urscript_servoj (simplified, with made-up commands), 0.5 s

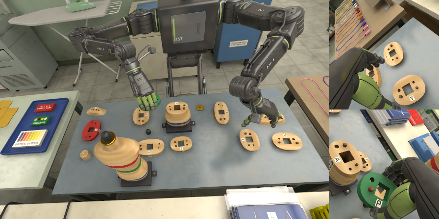R joints 97 66 -90 124 77 -63 33, 444 -203 207, 0 -1 -100, 88 48 -1, 65, tips 15 7 125, 21 87 125, 4 87 125, -12 84 122, -28 83 110. L joints 103 21 -116 72 82 -100 134, 569 226 154, 0 0 -100, -6 -100 0, 93, tips 15 7 124, 21 -101 126, 4 -101 125, -13 -101 122, -28 -101 104. Torso joints 365. Base. Camera 917 -83 738, -62 -8 -78, 1 99 -11
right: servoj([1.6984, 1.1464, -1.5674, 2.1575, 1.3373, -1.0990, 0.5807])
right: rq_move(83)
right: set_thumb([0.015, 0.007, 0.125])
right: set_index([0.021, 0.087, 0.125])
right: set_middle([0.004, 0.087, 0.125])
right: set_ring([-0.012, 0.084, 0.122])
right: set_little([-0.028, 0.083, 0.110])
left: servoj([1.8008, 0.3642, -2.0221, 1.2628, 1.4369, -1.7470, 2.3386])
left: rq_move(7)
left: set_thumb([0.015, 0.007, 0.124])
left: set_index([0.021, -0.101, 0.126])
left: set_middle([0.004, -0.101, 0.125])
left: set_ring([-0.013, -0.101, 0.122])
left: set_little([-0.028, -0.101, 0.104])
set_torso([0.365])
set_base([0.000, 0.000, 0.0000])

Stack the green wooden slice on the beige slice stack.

right: servoj([1.7313, 0.7536, -1.5655, 2.1890, 1.0930, -1.5023, 1.4190])
right: rq_move(123)
right: set_thumb([0.016, 0.044, 0.117])
right: set_index([0.021, 0.067, 0.123])
right: set_middle([0.004, 0.075, 0.123])
right: set_ring([-0.012, 0.079, 0.122])
left: servoj([1.8028, 0.3650, -2.0215, 1.2678, 1.4367, -1.7485, 2.3410])
left: set_thumb([0.015, 0.008, 0.124])
set_base([0.000, 0.000, 0.0001])
